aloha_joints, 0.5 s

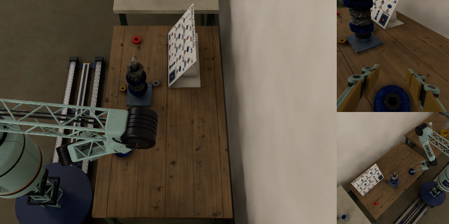R joints 95 86 146 -37 -90 -38, 193 -492 131, 56 -55 -62, -69 -72 1, 68. Torso joints 341. Base. Camera -522 -760 1712, 47 1 -88, 1 -100 -1
[1.657, 1.505, 2.544, -0.650, -1.578, -0.665, 0.38, 0.341, 0.000, 0.000, 0.000]

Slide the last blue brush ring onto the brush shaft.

[1.755, 1.542, 2.521, -0.707, -1.541, -0.724, 0.38, 0.341, 0.000, 0.000, 0.000]
